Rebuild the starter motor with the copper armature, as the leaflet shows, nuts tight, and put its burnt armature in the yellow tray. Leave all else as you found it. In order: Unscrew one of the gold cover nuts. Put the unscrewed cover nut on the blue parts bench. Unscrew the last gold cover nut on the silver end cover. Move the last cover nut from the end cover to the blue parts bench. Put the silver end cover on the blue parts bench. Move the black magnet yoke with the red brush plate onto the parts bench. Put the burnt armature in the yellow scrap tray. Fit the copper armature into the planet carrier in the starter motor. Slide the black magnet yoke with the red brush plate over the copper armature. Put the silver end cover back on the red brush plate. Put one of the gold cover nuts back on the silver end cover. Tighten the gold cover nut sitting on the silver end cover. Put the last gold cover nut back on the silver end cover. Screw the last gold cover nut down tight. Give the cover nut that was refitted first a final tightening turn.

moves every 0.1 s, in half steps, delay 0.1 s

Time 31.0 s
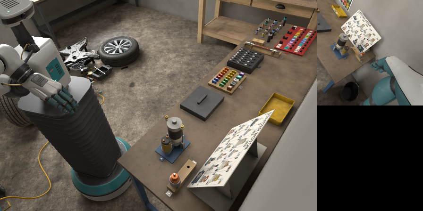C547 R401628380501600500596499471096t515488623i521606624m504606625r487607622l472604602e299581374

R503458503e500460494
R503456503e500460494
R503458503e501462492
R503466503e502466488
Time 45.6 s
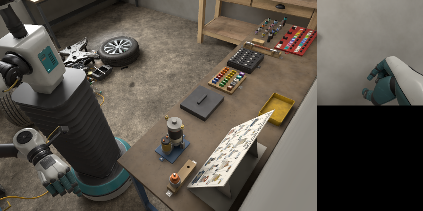C547 R424653308542577452562437454011t515528624i515565625m507543574r490540566l479539560e308632345

R478496465494518494500
R474500464494520494500e502562511
R472504465496522494500e508570513
R473510467498524495500e514578520
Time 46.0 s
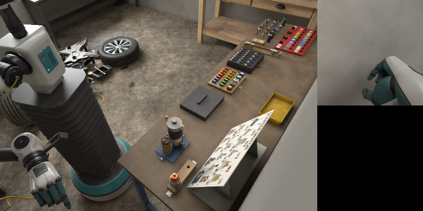C547 R419652300538573443553432449011t515528624i515565625m507543574r490540566l479539560e308643347

R473516469499526496500
R475522474499526497500
R477526480501526498500
R483534488504528499500
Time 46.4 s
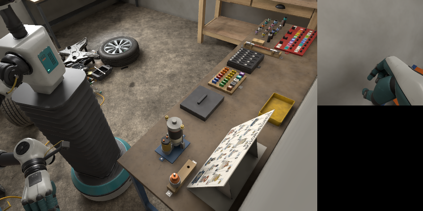C547 R413656293530571437541431441011t515528624i515565625m507543574r490540566l479539560e312659351

R489538496508528501500
R496542505509524503500
R503546516513524505500
R512546527515522505500
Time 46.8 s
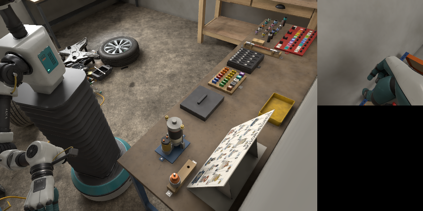C547 R410665291517575436529434430011t515528624i515565625m507543574r490540566l479539560e323676360

R522544539517518506500
R529540550518516504500
R535534563520514503500
R538530573522512503500
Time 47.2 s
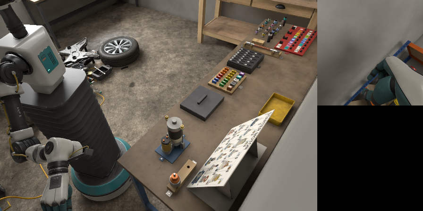C547 R413675299506583445520445419011t515528624i515565625m507543574r490540566l479539560e340687372

R540522581522510503500
R540514586521510501500
R539508590522508499500
R534502590520508498500
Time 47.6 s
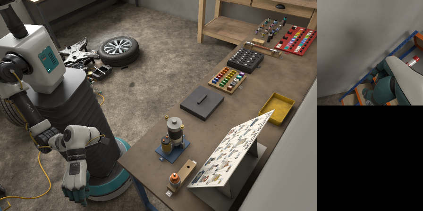C547 R422681316500591458514459410011t515528624i515565625m507543574r490540566l479539560e357691387

R529496588520506498500
R527492586520506498500
R524488583518506498500
R520486577516504497500
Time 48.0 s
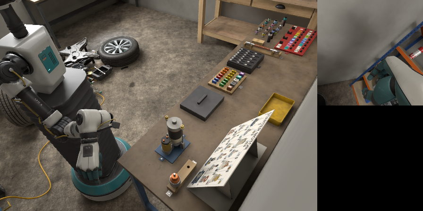C547 R430682337500596474508474404011t515528624i515565625m507543574r490540566l479539560e373690404

R516486569515502499500
R513486560513502500500
R511486553511502499500
R508488545509502499500
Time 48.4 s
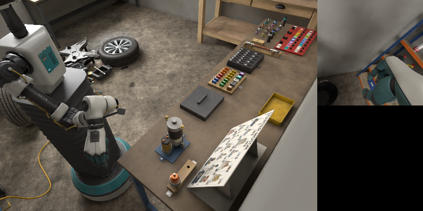C547 R433680350500598482506483402011t515528624i515565625m507543574r490540566l479539560e378688411

R505490534507502498500
R503492522504500499500
R500494513
R498496506502500501500
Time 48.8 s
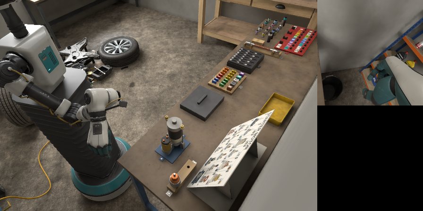C547 R434678357501599488505488401011t515528624i515565625m507543574r490540566l479539560e381686416

hold
hold
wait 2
R497496503
hold
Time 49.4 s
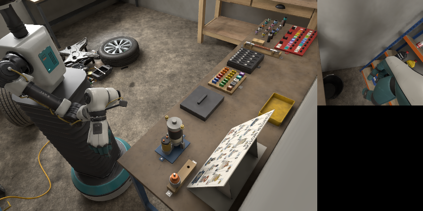C547 R434678358500599489505489401011t515528624i515565625m507543574r490540566l479539560e381686416

R497496503
hold
hold
B501502500
B505508501
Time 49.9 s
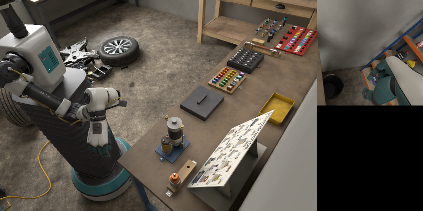C547 R434678358500599489505489401011t515528624i515565625m507543574r490540566l479539560e381686416

B510517502
B516528503
B522537503
B527545504
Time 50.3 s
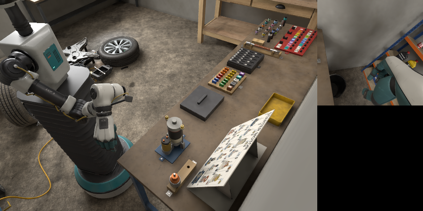C547 R441678365501599489506489401011t515528624i515565625m507543574r490540566l479539560e388686423

B530550505
B532554505
B533555505
B532554505
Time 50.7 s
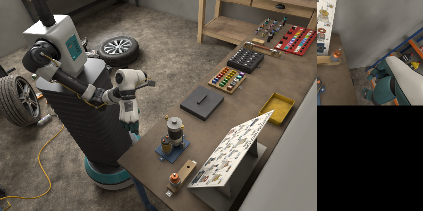C547 R464678385500599488507488401011t515528624i515565625m507543574r490540566l479539560e407686440

B531551505
B528547505
B524540504
B519532503
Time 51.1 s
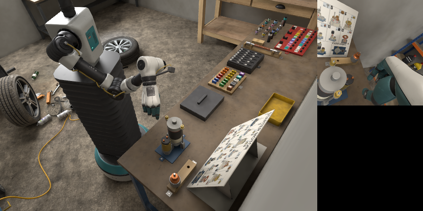C547 R484678404501599488509488401011t515528624i515565625m507543574r490540566l479539560e427686458

B513522502
B507513501
hold
hold
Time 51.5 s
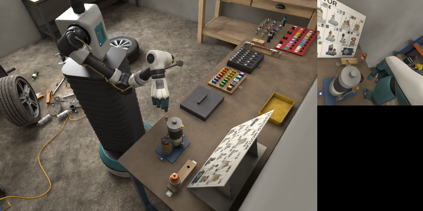C547 R491678412501599488509488401011t515528624i515565625m507543574r490540566l479539560e436686467

hold
hold
hold
hold
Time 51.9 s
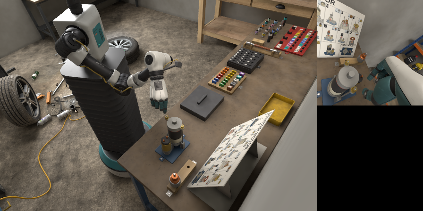C547 R491678410501599489509489401011t515528624i515565625m507543574r490540566l479539560e435686467

hold
hold
hold
R500518500500488500500t500502500i500498500
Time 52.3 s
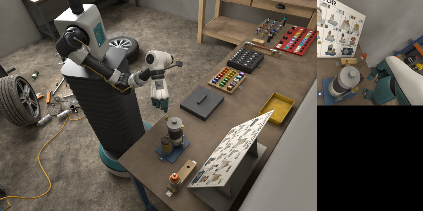C547 R491678411501599489509488401011t515528624i515565625m507543574r490540566l479539560e436686467

R502540501498478499500t501510498i501490497m500500498r500500498l500500498
R502548501498476499500t501504499i501496499m500500499r500500499l500500499
R500544500498480499500t500499501i500502501m499500500r499500500l500499500
R500540500500488500500m500500501r500500501l500500501
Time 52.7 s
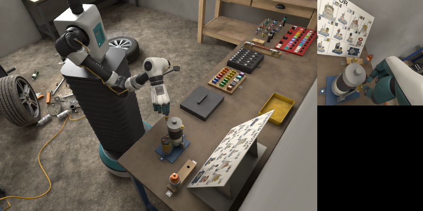C547 R492686411502599488523488403002t516534623i516559624m507543573r490540565l479539559e430691468

R499532502r500500501
R499516504
hold
R499496504
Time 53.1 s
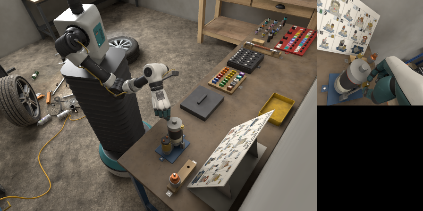C547 R492692410503599488526488404008t515530625i516563626m507543574r490540566l478539560e426694468

hold
Rt500507500i500494500
R499496502498498499500
Rt500506500i501493500
R499496504500496500500t500501499i501493499
R499498504500494500500t501506498i501495498
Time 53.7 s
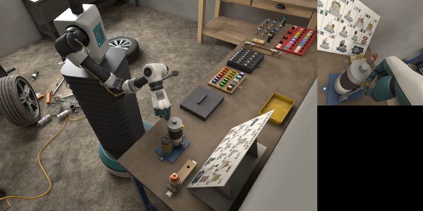C547 R492692410503599488527487405003t515533625i516558626m507543574r490540566l478539560e425694468

R499498502499490502500t501511496i501490496m500500498r500500498l500500498
R499496504499480504500t501517495i502486495m500500497r500500497l501500497
R499496504496444505500t502517495i503485495m500500497r500500497
R499496502495408507500i503485494m500500497r500500497l501501497
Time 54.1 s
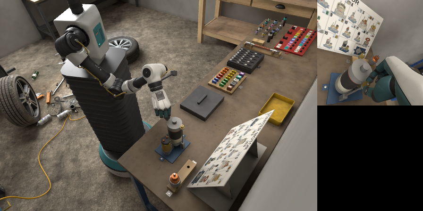C547 R492693411503599488535488407001t515534624i516557626m507543572r490540564l479539558e424695467

R497496501494400504500m500500497r500500497
R497496501497408503500m500500497r500500497l500500498
R499496502497414501500t501516495m500500497r500500497l500500498
R499496502498416499500
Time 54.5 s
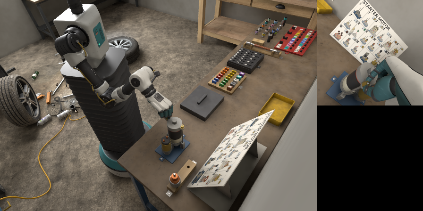C547 R492693410507599488585488449001t516535625i517557626m507544569r490540561l479540555e412698452

R499496504500416500500m500500497r500501497l500501498
R497496503498412499500
R497496503494406498500m500500497l500501498
R497496503491400497500m500501498r499501499
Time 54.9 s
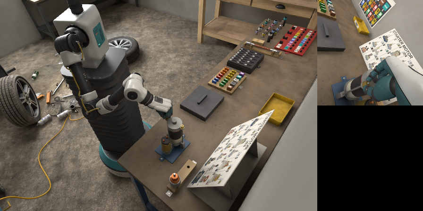C547 R492693410513599492599488510000t515535625i517558626m507544565r490541557l479541552e398690427

R497496501488398492500
R496496501487396487500
R496496501486396480500t502514495m500501499r500501499
R494498500486396472500
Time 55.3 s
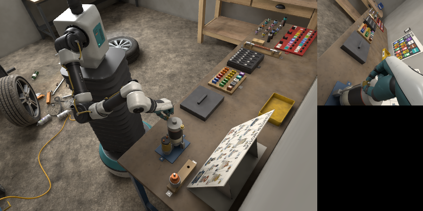C547 R492692410523597496565488575001t515536625i517558626m507545563r490542557l478541551e398679415

R492498497491398465500
R493498495497398461500
R494498498500420468500
R496496501501460484500
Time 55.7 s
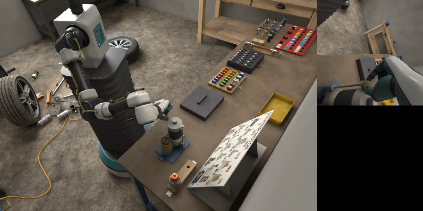C547 R492692410544588518486487598001t515536624i517558626m507545563r490542556l478541551e412673414

hold
hold
hold
R499496504497514508500t501510497i501489496
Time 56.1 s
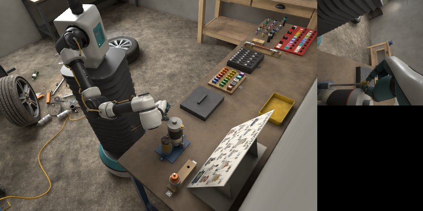C547 R492692410546586523476487596001t515535624i517558626m507545563r490542556l478541551e413672414

R501494504497532516500t500503499i500498499
R500494506499562527500t500499500i500502500
R502494507502586537500t501496500i500503500
R504494508508600537500t501495500i500505500m500500501r500500501l500500501
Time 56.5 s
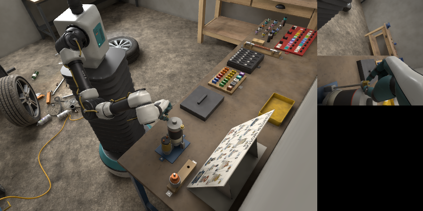C547 R492692410534594506518487598005t515533625i517561626m507545563r490542556l478541551e406675414

R506494506514606532500t501495500i499504500m500499505r500500503l500500503
R505496504517606523500t500498500m500498508r500499503l500499503
R503496503519604517500i499500500m500499507r500498507l501498505
R501498503518604510500m499501504l500499503
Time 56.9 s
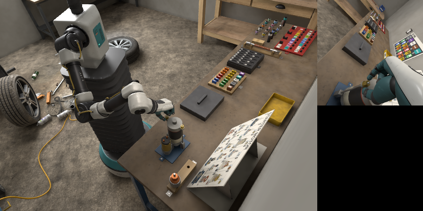C547 R492692410517598498577488563010t515529625i516565626m507544569r490542559l478541554e399680415

R501498504515602505500m499500502r500500504l500500503
R501496504513600500500m500500502r500500502l500500502
R501496504507594498500m500500502r500500502
R501498504504590499500m500500502l501500501
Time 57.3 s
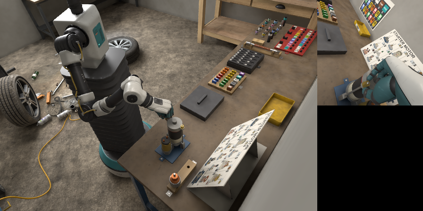C547 R492692410513599498599487494009t515529625i515564626m506544572r490540565l478540558e397689425

R501498504504588501500l501500501
R501500504504588501500
R498500506504592499500m500500501
R498500506506600494500
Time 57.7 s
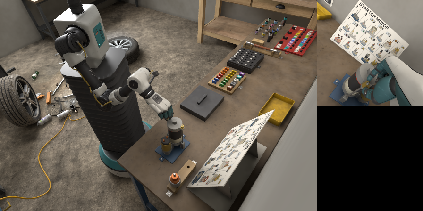C547 R492692410511599493568487428009t515529625i515564626m506544574r490540566l479540559e414698456

R498498506506610487500
R498500506507614481500
R497500508503612473500
R497500509496610469500
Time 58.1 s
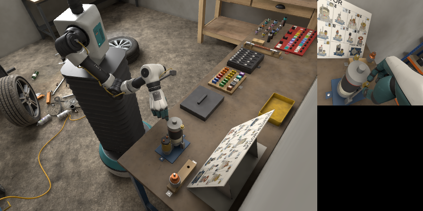C547 R492692410517598488504487401009t515529625i515564626m506544574r490540566l479540559e423695468

R499500510490604467500
R499500510480600466500
R500500513473596467500
R501498511480564478500
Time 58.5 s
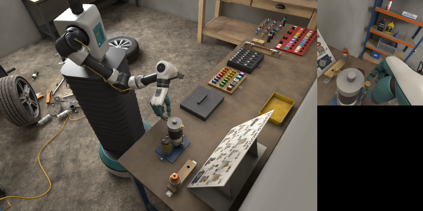C547 R492693411522590462432487428009t515529625i515564626m506544574r490540566l479540559e431690474

R499498504493526491500
R497498501
R497496501
Rt499504500i500495500
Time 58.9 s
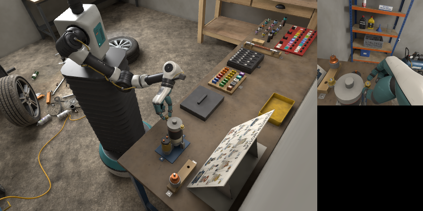C547 R492693411520586453418488444009t515529625i515564626m506544574r490540566l479540559e435687474

Rt500505500i501494500
R499496504500498500500t500505500i501493500
R499496504500496500500i501493500
R497498501502496501500t500503499i500496499
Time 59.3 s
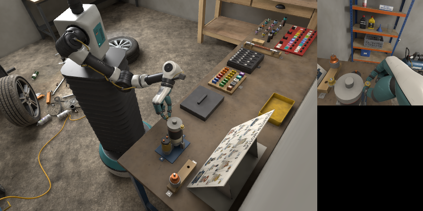C547 R492693411520586453419488443003t515533625i516559626m506544574r490540566l479540559e435687474

R497498501503492503500t501508497i501491496m500500498r500500499l500500499
R497496501505486504500t501513495i502487494m500500497r500500497l500500497
R498496499513458513500t501515495i502486494m500500497
R498492495521426524500m500500497r500500497l501500498
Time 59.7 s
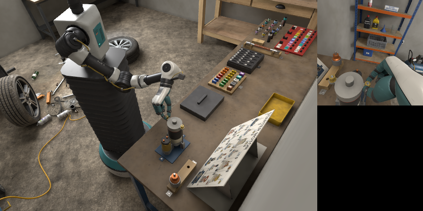C547 R492693411522588458425488435001t516534624i516557625m506544572r490540564l479540557e434688474

R498492495521404532500m500500497r500500497l501501498
R499492496513394536500m500500497l501501498
R501494498505390535500m500500497r500500497l500500498
R503494499498388531500m500500497l500500498
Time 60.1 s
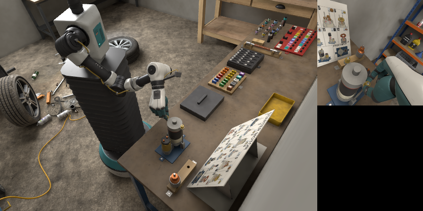C547 R492693411519597486488488401001t516534624i516557625m506544569r490540561l479541554e427693472

R502494501493386525500m500500497r500501497l500500498
R499494502492392516500
R499494502492398510500m500500497r500501498l500501498
R499494502492404506500
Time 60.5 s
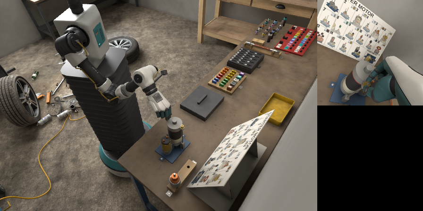C547 R492692410511599493571488431001t516534624i516557625m506544565r490541558l479541552e414698456

R497494501495410502500
R497496501497412501500t500514496m500501499r499501499
R497496501497414501500
R497496501496414501500
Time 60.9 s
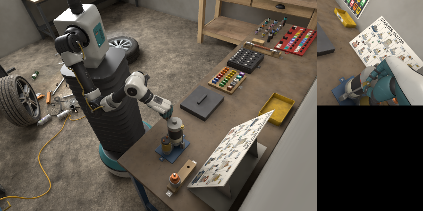C547 R492692411512599496597488481001t516535624i516557625m507545563r490542557l478541551e403695437

R497496501492406499500
R497496501489400496500
R497496501484398490500
R496496501482396485500
